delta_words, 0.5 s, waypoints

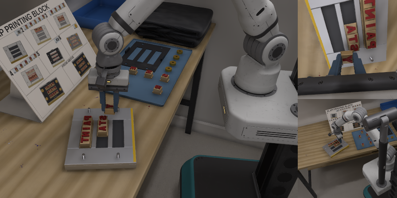R -91 579 749, 0 100 0, -100 0 2, 25. Camera 655, 3 59 81, 100 -5 0

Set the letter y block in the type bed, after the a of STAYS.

R left 14 down 5 near 87 ccw 5 close 6
